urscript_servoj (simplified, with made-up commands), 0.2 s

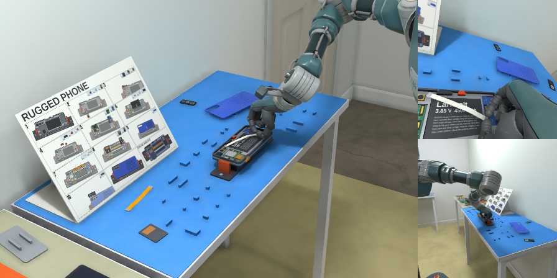R joints 69 68 -106 130 22 -87 139, 424 -272 37, 20 9 -98, 52 -86 3, 0, tips 17 35 106, 19 55 108, 7 43 70, -10 41 63, -21 40 57. Torso joints 702. Base. Camera 456 1052 799, 7 -86 -50, -100 -6 -3
servoj([1.1984, 1.1911, -1.8457, 2.2610, 0.3906, -1.5206, 2.4290])
rq_move(255)
set_thumb([0.017, 0.035, 0.106])
set_index([0.019, 0.055, 0.108])
set_middle([0.007, 0.043, 0.070])
set_ring([-0.010, 0.041, 0.063])
set_little([-0.021, 0.040, 0.057])
set_torso([0.702])
set_base([0.000, 0.000, 0.0000])

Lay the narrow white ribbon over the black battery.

servoj([1.1833, 1.2173, -1.8460, 2.2733, 0.3479, -1.4822, 2.4594])
set_thumb([0.018, 0.037, 0.105])
set_index([0.019, 0.053, 0.107])
set_middle([0.006, 0.043, 0.071])
